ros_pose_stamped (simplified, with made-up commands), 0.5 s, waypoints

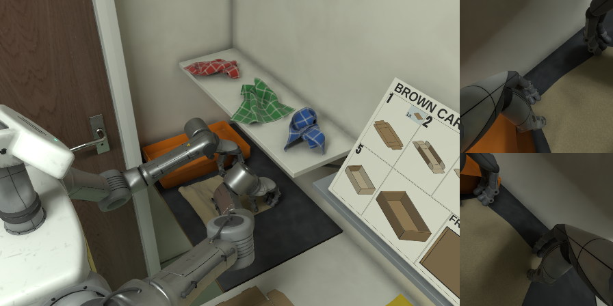R 716 229 17, 3 0 -100, 98 20 3, 35, tips 14 25 134, 25 76 136, 6 76 135, -11 77 132. L 716 432 17, 2 0 -100, -100 7 -2, 36, tips 14 -24 135, 24 -76 136, 7 -77 136, -11 -77 131. Base. Camera 96 -624 1108, 39 67 -64, 86 -51 -1
right_pose: {position: {x: 0.7156, y: 0.2292, z: 0.0168}, orientation: {x: 0.631, y: 0.776, z: 0.010, w: 0.010}}
right_gripper: {position: 0.0355}
right_thumb: {thumb_x: 0.0143, thumb_y: 0.0247, thumb_z: 0.1341}
right_index: {index_x: 0.0247, index_y: 0.0764, index_z: 0.1356}
right_middle: {middle_x: 0.0064, middle_y: 0.0763, middle_z: 0.1351}
right_ring: {ring_x: -0.0112, ring_y: 0.0769, ring_z: 0.1316}
left_pose: {position: {x: 0.7156, y: 0.4321, z: 0.0170}, orientation: {x: -0.680, y: 0.733, z: -0.008, w: 0.008}}
left_gripper: {position: 0.0362}
left_thumb: {thumb_x: 0.0142, thumb_y: -0.0240, thumb_z: 0.1346}
left_index: {index_x: 0.0245, index_y: -0.0762, index_z: 0.1358}
left_middle: {middle_x: 0.0068, middle_y: -0.0767, middle_z: 0.1356}
left_ring: {ring_x: -0.0111, ring_y: -0.0771, ring_z: 0.1312}
base: {forward: 0.0000, left: 0.0000, turn_left: 0.000}

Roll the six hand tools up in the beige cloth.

right_pose: {position: {x: 0.7104, y: 0.2287, z: 0.0144}, orientation: {x: 0.631, y: 0.775, z: 0.011, w: 0.010}}
right_gripper: {position: 0.0201}
right_thumb: {thumb_x: 0.0155, thumb_y: 0.0311, thumb_z: 0.1341}
right_index: {index_x: 0.0248, index_y: 0.0656, index_z: 0.1356}
right_middle: {middle_x: 0.0064, middle_y: 0.0674, middle_z: 0.1352}
right_ring: {ring_x: -0.0112, ring_y: 0.0660, ring_z: 0.1316}
left_pose: {position: {x: 0.7102, y: 0.4328, z: 0.0147}, orientation: {x: -0.680, y: 0.733, z: -0.009, w: 0.008}}
left_gripper: {position: 0.0163}
left_thumb: {thumb_x: 0.0157, thumb_y: -0.0345, thumb_z: 0.1349}
left_index: {index_x: 0.0245, index_y: -0.0651, index_z: 0.1358}
left_middle: {middle_x: 0.0068, middle_y: -0.0659, middle_z: 0.1356}
left_ring: {ring_x: -0.0111, ring_y: -0.0680, ring_z: 0.1312}
base: {forward: 0.0000, left: -0.0002, turn_left: 0.000}
